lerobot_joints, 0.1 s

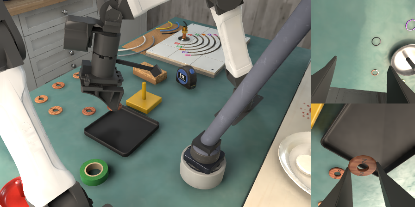R joints 56 24 86 57 90 -2, 275 21 70, 11 18 -98, -86 52 0, 39. L joints 0 25 75 81 88 3, 397 295 117, -2 -3 -100, -6 100 -3, 75. Camera -198 400 505, 53 -61 -59, -74 -67 3
{"right_j1.pos": 56.4, "right_j2.pos": 23.8, "right_j3.pos": 86.4, "right_j4.pos": 57.5, "right_j5.pos": 89.7, "right_j6.pos": -2.4, "right_grip.pos": 52, "left_j1.pos": -0.4, "left_j2.pos": 25.5, "left_j3.pos": 74.5, "left_j4.pos": 81.1, "left_j5.pos": 88.2, "left_j6.pos": 2.9, "left_grip.pos": 100}

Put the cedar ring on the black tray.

{"right_j1.pos": 60.3, "right_j2.pos": 23.8, "right_j3.pos": 92.8, "right_j4.pos": 50.9, "right_j5.pos": 89.7, "right_j6.pos": -1.8, "right_grip.pos": 38, "left_j1.pos": -0.4, "left_j2.pos": 25.5, "left_j3.pos": 74.5, "left_j4.pos": 81.1, "left_j5.pos": 88.2, "left_j6.pos": 2.9, "left_grip.pos": 100}
